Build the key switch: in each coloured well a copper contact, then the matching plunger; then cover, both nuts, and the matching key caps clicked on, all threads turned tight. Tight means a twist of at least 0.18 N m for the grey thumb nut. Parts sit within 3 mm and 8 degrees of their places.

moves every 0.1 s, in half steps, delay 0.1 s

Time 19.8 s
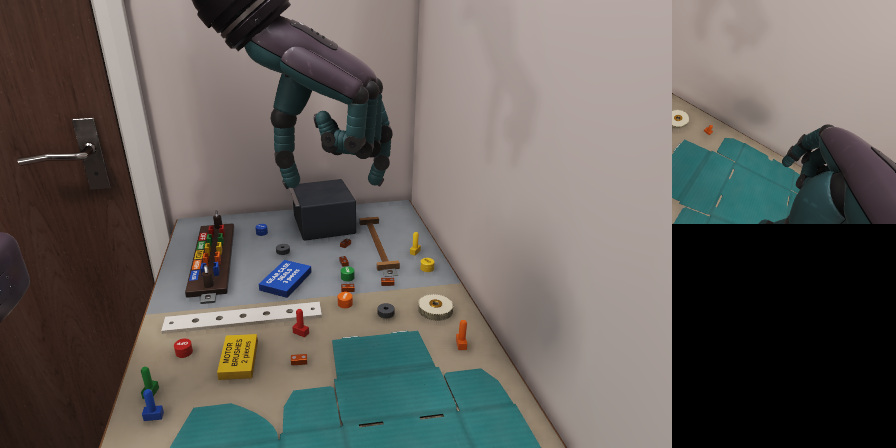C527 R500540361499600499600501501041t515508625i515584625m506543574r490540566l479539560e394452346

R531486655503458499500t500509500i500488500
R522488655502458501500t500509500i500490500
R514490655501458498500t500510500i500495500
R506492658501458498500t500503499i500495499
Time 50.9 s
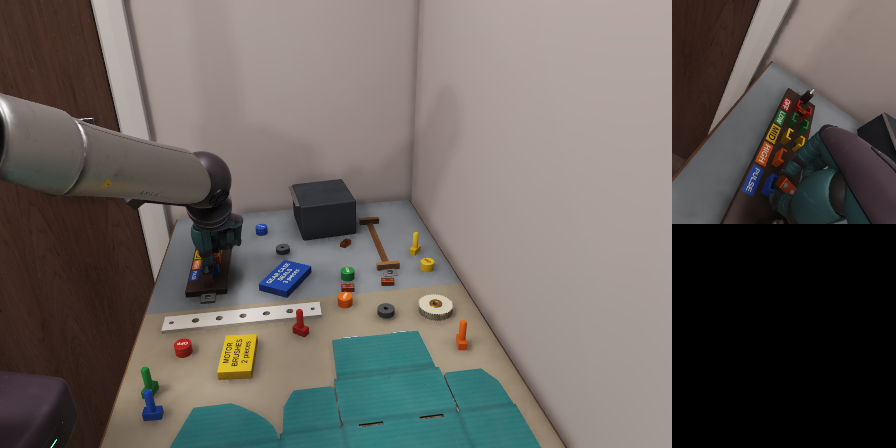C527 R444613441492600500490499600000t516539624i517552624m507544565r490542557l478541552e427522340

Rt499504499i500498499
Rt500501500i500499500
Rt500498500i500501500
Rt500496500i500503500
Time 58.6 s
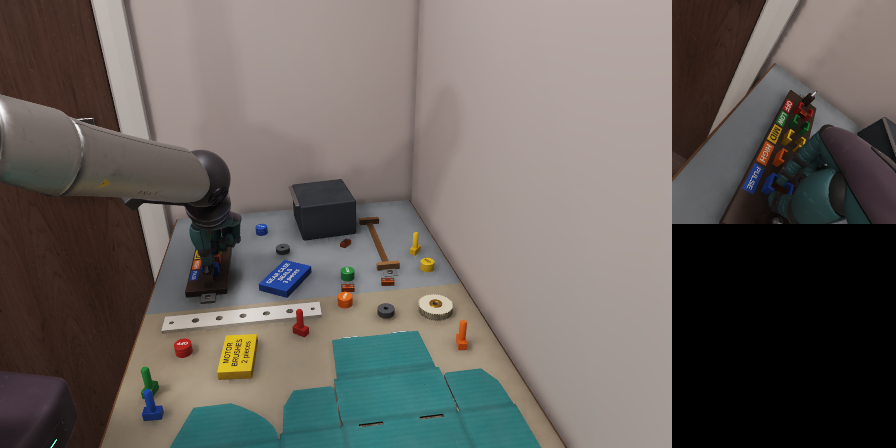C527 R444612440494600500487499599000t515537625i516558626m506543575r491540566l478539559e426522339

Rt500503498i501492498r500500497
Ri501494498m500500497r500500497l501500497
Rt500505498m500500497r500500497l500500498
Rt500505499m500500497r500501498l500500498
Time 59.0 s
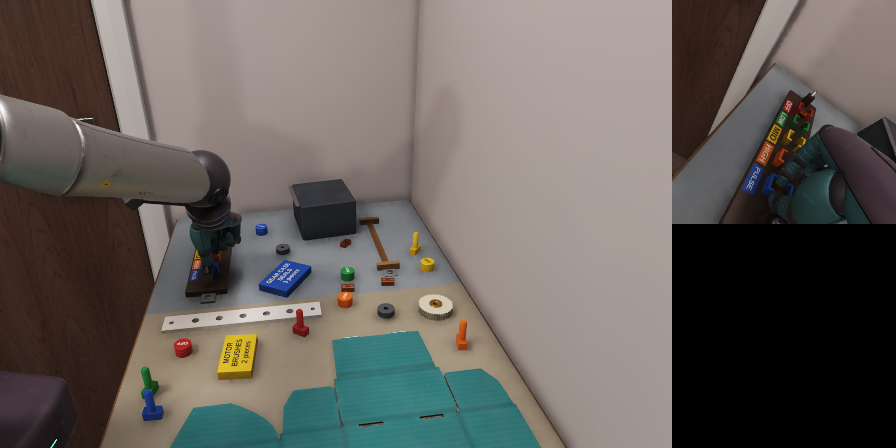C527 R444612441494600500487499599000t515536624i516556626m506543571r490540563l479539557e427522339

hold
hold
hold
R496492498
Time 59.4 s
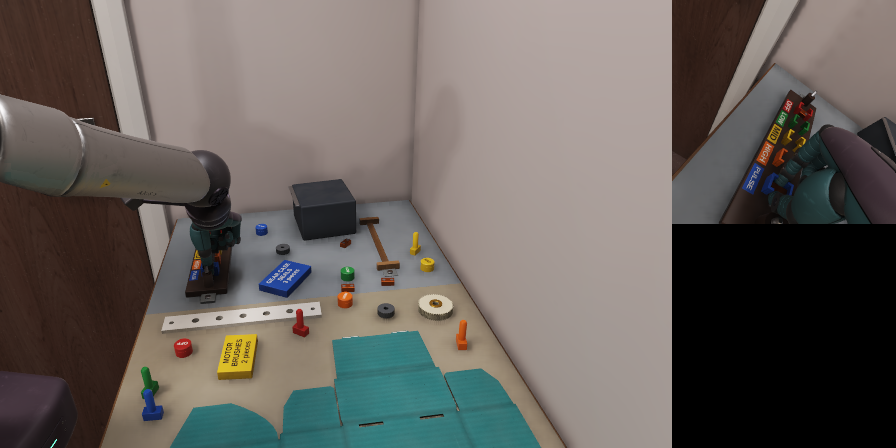C527 R444612440494600500487499599000t515536624i516556626m506543569r490541561l479539555e427522339

R496486498
R496480498
R498478499
R498478499
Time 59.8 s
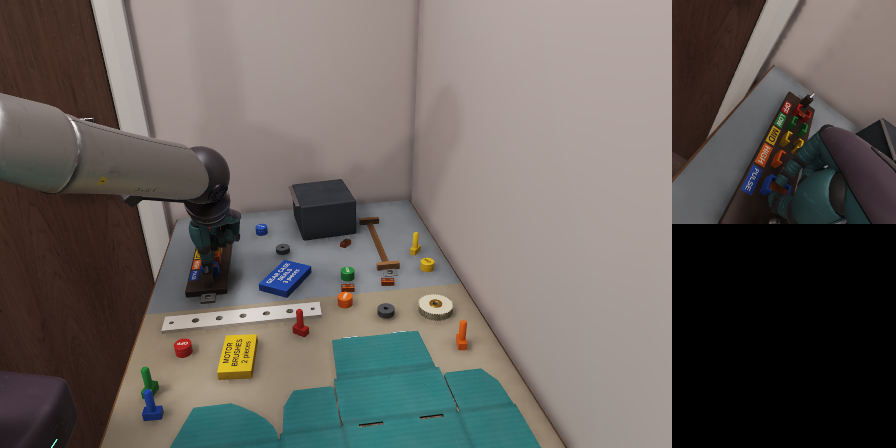C527 R444611440494600500487499599000t515536624i516556626m506543569r490541561l479539555e426522339

R498478499
R498480499
R499480497
hold
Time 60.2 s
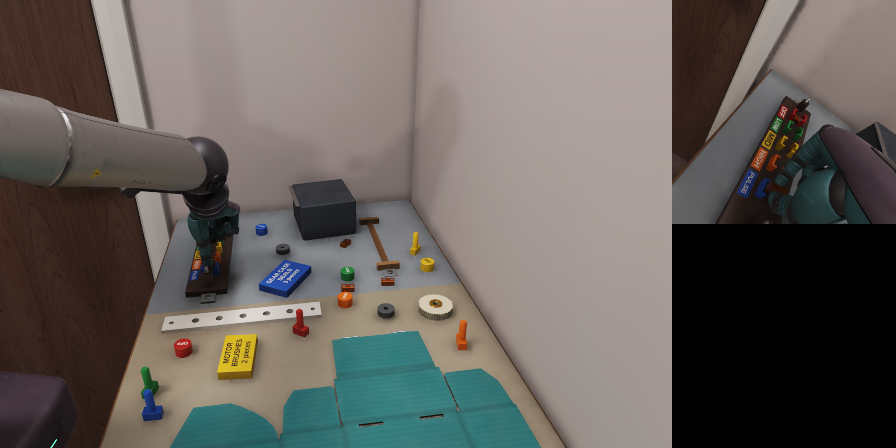C527 R444607441494600500487499599000t515536624i516556626m506543569r490541561l479539555e424521338

hold
R496496498
hold
hold
R498488499
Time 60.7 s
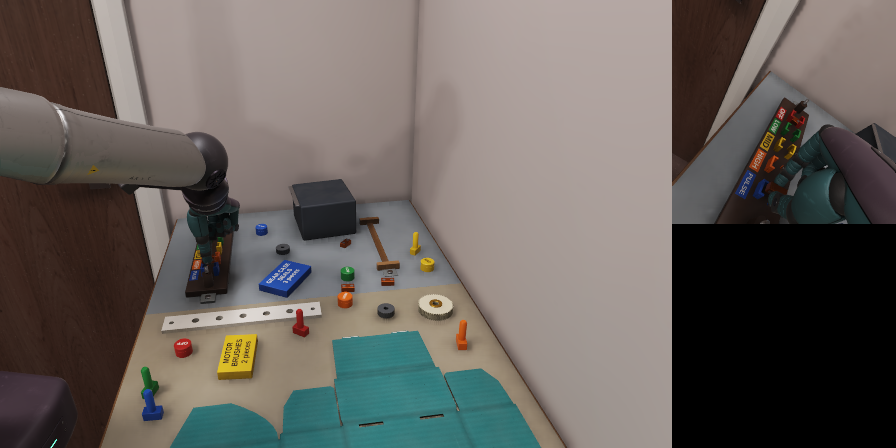C527 R444606440494600500487499599000t515536624i516556626m506543569r490541561l479539555e423520338

R502478501501500498500
R517472515502500487500
R538476532502500477500
R558494550504500464500
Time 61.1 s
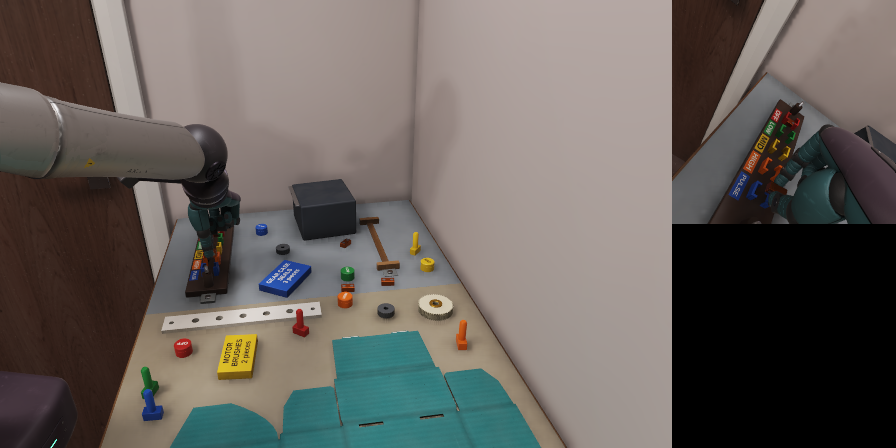C527 R445603441495600501487499599000t515536624i516556626m506543569r490541561l479539555e422520338

R571516559507500459500
R565540554508500457500
R551558542507500459500
R528560525506500465500t501507498i501493498m500501498r499501499l500501499
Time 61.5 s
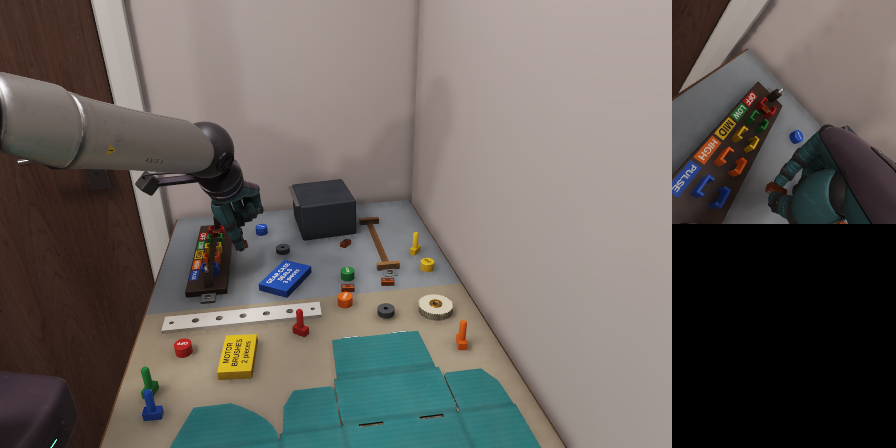C527 R458606451518598504487499599000t515536624i516556626m506543569r490541561l479539555e424520346

R512552512504500473500i501492498r499501498l500501498
R503534504503500484500t501509497m500500497r500501497
Rt500508498m500500497l500501498
Rt501505498i501495498m500500499r500500499
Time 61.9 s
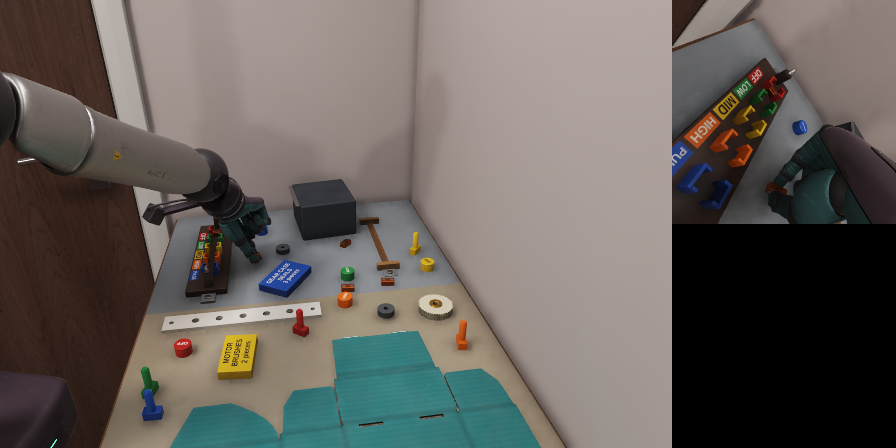C527 R461614453532595506487499599000t515537624i516556626m507544566r490542559l478540553e424520352

R498500499501500498500m500500501r500500501l500500501
Rm500500502
Rr500499502
R498500499
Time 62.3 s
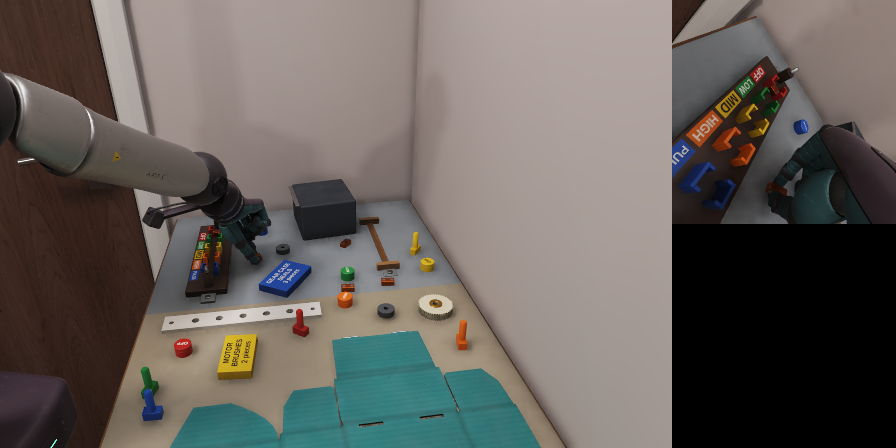C527 R461614454533594506487498599000t515536624i516556626m507544567r490542559l478541554e423520352

R498504499
R498508499
R498510499
R498510499
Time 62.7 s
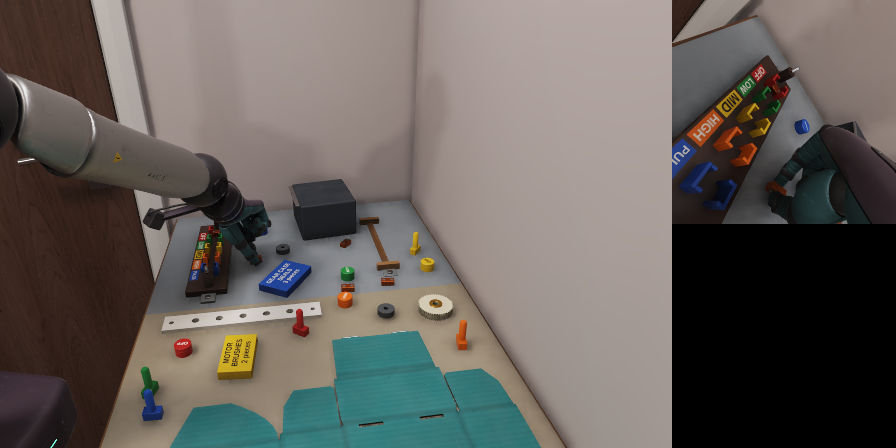C527 R461615454533594506487498599000t515536624i516556626m507544567r490541560l478541554e424520353

R498498499
hold
hold
hold
hold
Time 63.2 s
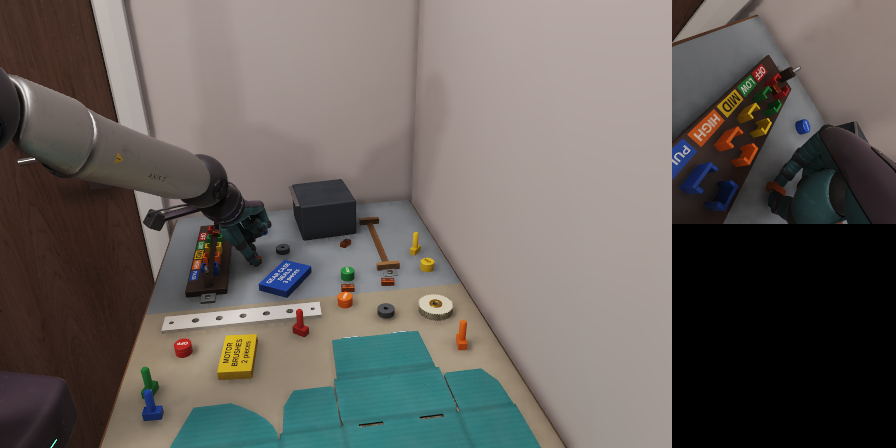C527 R461615454533594506487498599000t515536624i516556626m507544567r490541560l478541554e424520353

hold
Ri501496499
Rt500502500i500498500
Rt500499500i500501500
Rt500497500i500502500
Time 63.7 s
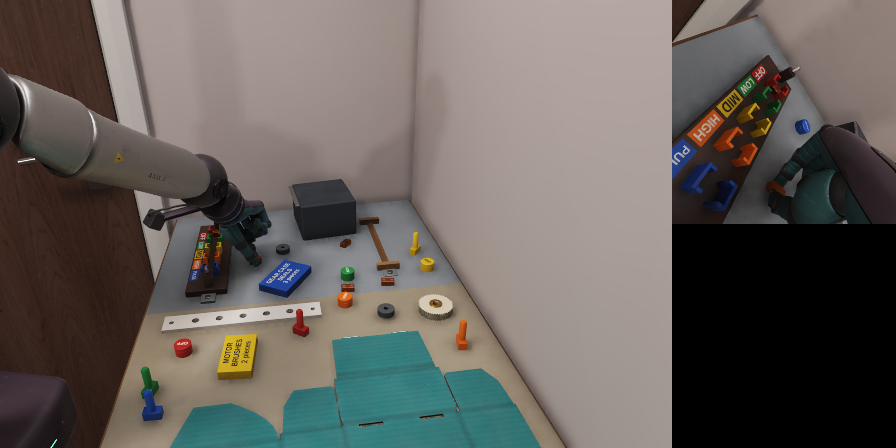C527 R461615454533594506487498599000t515536624i516556626m507544567r490541560l478541554e424520353

Rt500496500i499504500
Rt500491500i499511499m500500502r500500502l500500502
Rt500495500i499512499r500499503
Rt500497500i499507499m500500502r500499503
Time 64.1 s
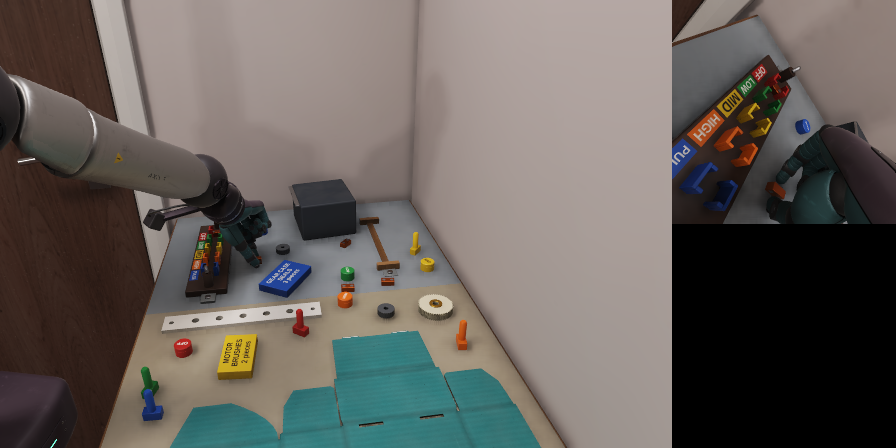C527 R461615454533594506487498599010t515529624i516563625m507544568r490541561l478541555e424520353

Ri499501500m500500502r500499503l500500502
Rm500500502r500500502
Rm500500502r500500502
R496490498i500499500m500500502l501499502
R496476498m499500502
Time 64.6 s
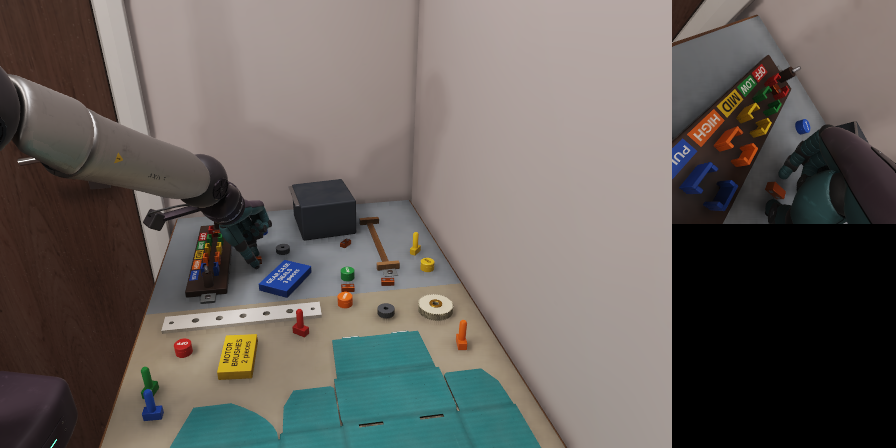C527 R461615454533594506487498599013t515527624i515567625m507544571r490540565l478541558e424520353

R501468498497500510500m499500502
R503466499495500524500
R505470498493500537500m500500502
R506472501492500545500
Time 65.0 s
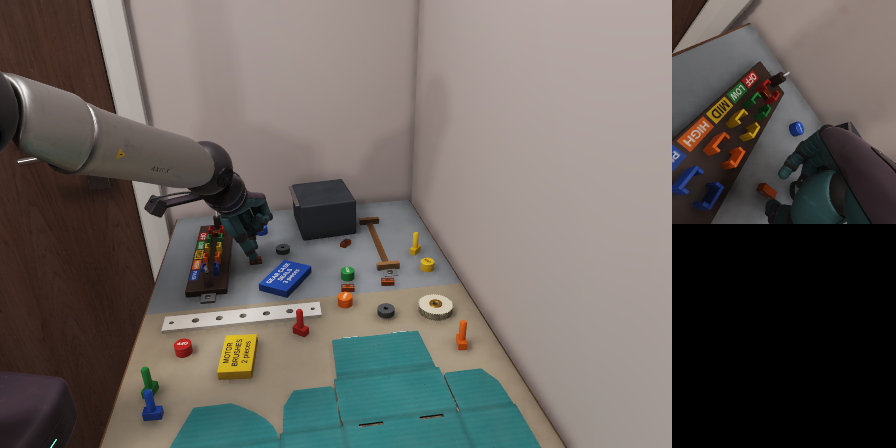C527 R461611454526597504487499599013t515527624i515567625m506544573r490540566l479540559e425521351

R504476500493500541500
R503480499494500535500
R501486498498498523500
hold
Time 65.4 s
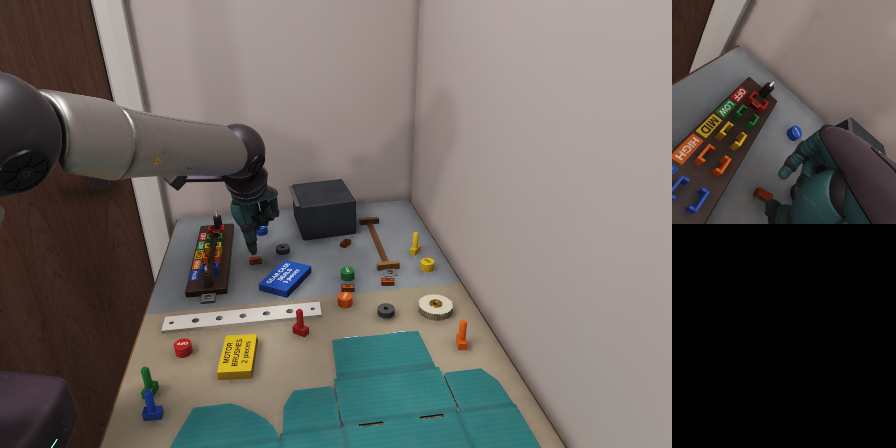C527 R461608454504600500487500599013t515527624i515567625m506544574r490540566l479540559e432526350

hold
R498498499499500502500
R496498498
hold
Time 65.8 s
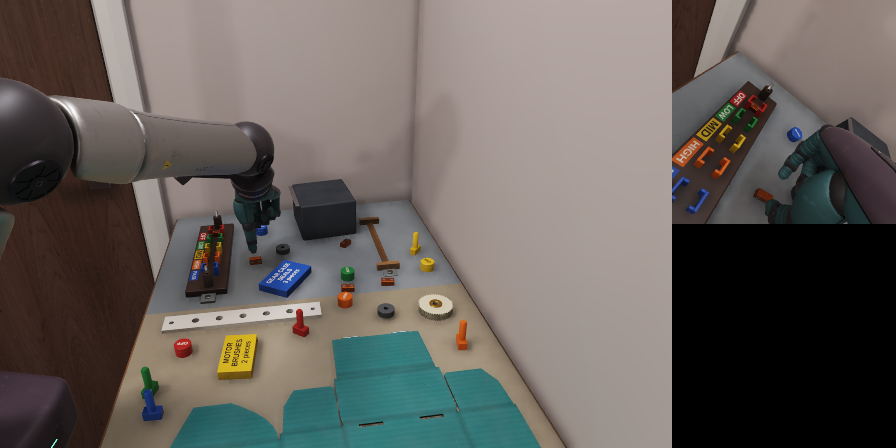C527 R461607454500600500486500599013t515527624i515567625m506544574r490540566l479540559e435527350

R498498499500504500500t500496500i500503500
R499498497499512502500
R499498497500522504500
R501498498501536507500
R501498498502548510500
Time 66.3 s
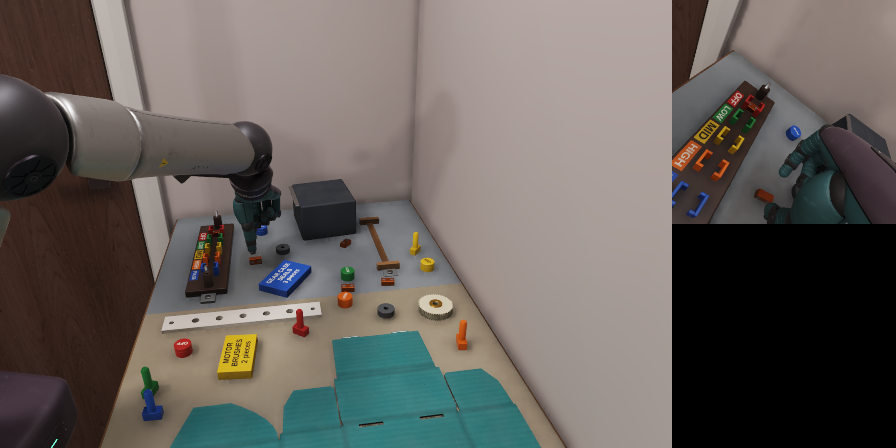C527 R461607454499600500492500600018t515524624i515570625m506544574r490540566l479540559e433526350

R502498496501558512500
R502498496503562512500
R503498495503566512500
R503498495505568513500
